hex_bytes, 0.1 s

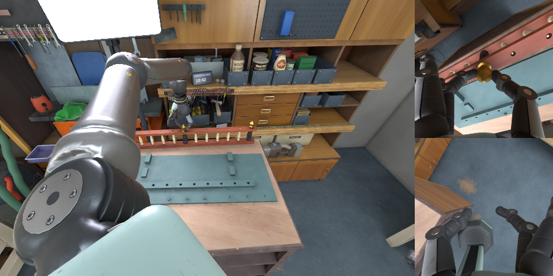R 492 486 83, 32 90 28, 66 0 -75, 40, tips 0 -30 145, 23 102 129, 0 28 147, -23 103 129. L -124 571 718, 0 100 0, 86 0 -50, 20, tips 0 20 144, 23 -86 142, 0 -17 146, -23 -78 145. Base. Head 48 42. Camera 706, 0 67 74, 100 0 0

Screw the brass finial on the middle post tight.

800800800800800800AE18008008008008008008008008008008008008008008007FE7FE7F6D8F80083480D8008008008007AA81C800800800800800800800800
